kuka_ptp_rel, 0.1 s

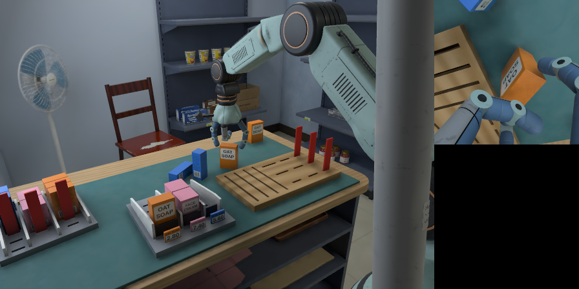R joints 3 34 74 1 62 48, 577 -31 955, 0 0 -100, 63 -78 0, 67, tips 0 29 103, 41 24 147, -42 24 147. Torso joints 246. Base. Camera -195 536 1378, 76 -52 -40, -57 -82 -3

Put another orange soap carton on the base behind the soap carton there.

GRIP(65.6)
SET_index({index_x -2.7, index_y -1.6, index_z 0.0})
SET_middle({middle_x 2.6, middle_y -1.3, middle_z 0.0})
